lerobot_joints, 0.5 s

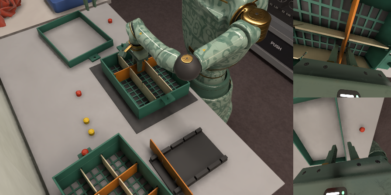R joints 124 66 -113 93 -115 105 -114, 512 -424 149, 0 -1 -100, -96 -27 1, 34. L joints 94 11 -92 96 115 -106 123, 455 -11 53, 0 0 -100, 8 -100 0, 24. Torso joints 248. Base. Camera 833 782 935, -29 -55 -79, -88 47 0
{"right_j1.pos": 124.0, "right_j2.pos": 65.8, "right_j3.pos": -113.4, "right_j4.pos": 92.6, "right_j5.pos": -115.0, "right_j6.pos": 105.5, "right_j7.pos": -114.1, "right_grip.pos": 31, "left_j1.pos": 93.5, "left_j2.pos": 11.3, "left_j3.pos": -91.5, "left_j4.pos": 96.2, "left_j5.pos": 115.1, "left_j6.pos": -106.0, "left_j7.pos": 123.4, "left_grip.pos": 22, "t1.pos": 247.6, "forward.pos": 0.0, "left.pos": 0.0, "turn_left.pos": 0.0}

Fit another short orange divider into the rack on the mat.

{"right_j1.pos": 123.7, "right_j2.pos": 65.7, "right_j3.pos": -113.4, "right_j4.pos": 92.5, "right_j5.pos": -114.9, "right_j6.pos": 105.2, "right_j7.pos": -114.0, "right_grip.pos": 31, "left_j1.pos": 98.9, "left_j2.pos": 18.1, "left_j3.pos": -87.0, "left_j4.pos": 100.5, "left_j5.pos": 124.6, "left_j6.pos": -112.7, "left_j7.pos": 116.7, "left_grip.pos": 28, "t1.pos": 249.0, "forward.pos": 0.0, "left.pos": -0.1, "turn_left.pos": 0.0}
